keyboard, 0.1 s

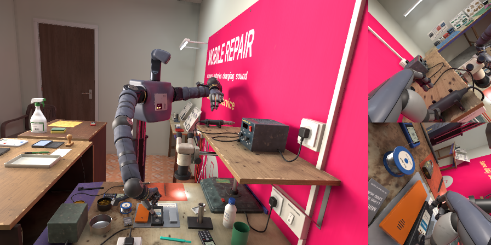R -81 598 835, 52 85 8, -12 -2 99, 39, tips 14 9 124, 15 84 126, 6 43 74, -10 41 65, -22 40 58. L 193 161 1230, 3 94 -33, -9 34 94, 46, tips 15 -16 124, 24 -77 126, 6 -77 125, -10 -40 66, -21 -39 59. Base. Camera 630, 2 21 98, 100 -9 0

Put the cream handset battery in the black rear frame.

R> a2 r4 L> x1
